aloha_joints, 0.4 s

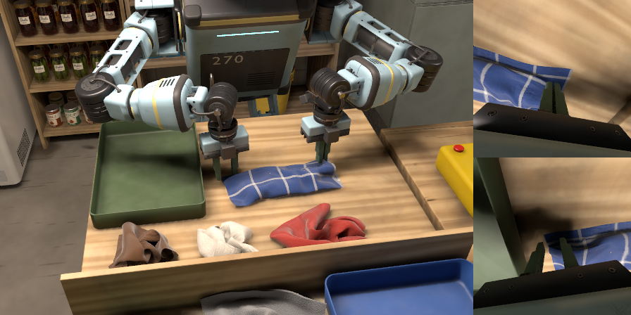R joints 108 30 -79 104 81 -96 64, 490 -106 27, 0 3 -100, -15 99 3, 30. L joints 106 35 -76 109 82 -99 81, 477 143 37, -1 0 -100, -17 99 0, 3. Torso joints 368. Base. Camera 1441 -201 832, -78 10 -62, 14 99 -1
[1.858, 0.618, -1.326, 1.898, 1.432, -1.735, 1.416, 0.02, 1.880, 0.525, -1.379, 1.814, 1.419, -1.668, 1.114, 0.28, 0.368, 0.000, 0.000, 0.000]

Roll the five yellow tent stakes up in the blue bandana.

[1.854, 0.607, -1.330, 1.859, 1.421, -1.727, 1.388, 0.25, 1.880, 0.525, -1.379, 1.814, 1.418, -1.668, 1.115, 0.28, 0.368, 0.000, 0.000, 0.000]
